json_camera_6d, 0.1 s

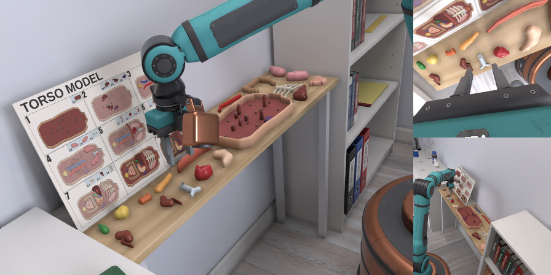R -60 38 893, 13 87 47, 76 -39 52, 44. Camera 1292, -13 -87 -47
{"arm": {"position": [-0.060, 0.038, 0.893], "rotation": [-0.642, -0.289, 0.710, 0.756, -0.392, 0.524], "gripper": 0.044}}

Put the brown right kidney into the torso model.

{"arm": {"position": [-0.088, 0.077, 0.873], "rotation": [-0.871, -0.129, 0.475, 0.475, -0.470, 0.744], "gripper": 0.044}}
